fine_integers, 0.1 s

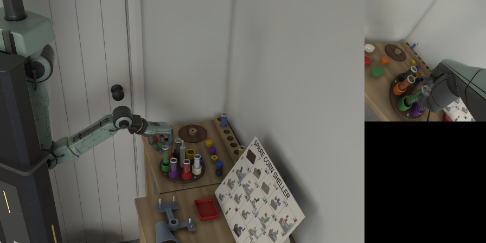R 365 -337 124, 8 -24 -97, 79 -58 21, 11, tips 19 35 148, 21 77 150, 8 54 76, -13 52 67. Base. Camera -1024 -1097 1415, 72 36 -59, 45 -89 1
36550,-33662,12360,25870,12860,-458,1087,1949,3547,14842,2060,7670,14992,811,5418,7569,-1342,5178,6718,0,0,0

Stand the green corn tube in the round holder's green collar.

36503,-33697,12173,25871,12858,-464,0,2048,5068,14367,2280,6153,14567,808,5385,7578,-1340,5182,6711,-12,0,-4
